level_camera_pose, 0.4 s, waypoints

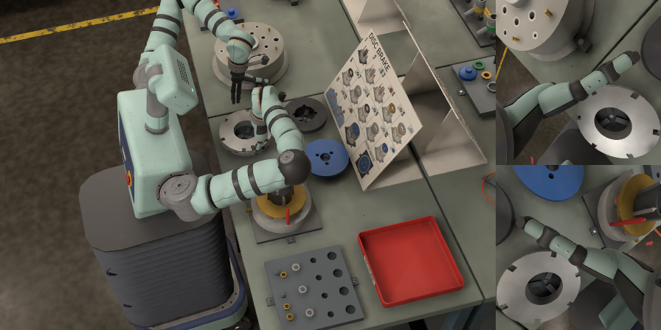R -94 1562 1278, -40 69 60, 13 69 -71, 70, tips 101 3 42, 17 86 105, 3 85 105. L -136 1562 1410, 1 69 -72, 31 -69 -66, 76, tips 101 -4 42, 18 -91 103, 3 -92 105. Base. Camera 2545, -6 80 59, 100 7 0
R476891570460569560513569429070t500500500i500500500m500500500 L466890603501569428531431434076t500500500i500500500m500500500 B500500500

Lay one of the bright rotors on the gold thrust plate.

R476890570460570560513569429075t500500501i501506498m500507500 L466890603501569428531431434075i500501500m500501500 B501501500
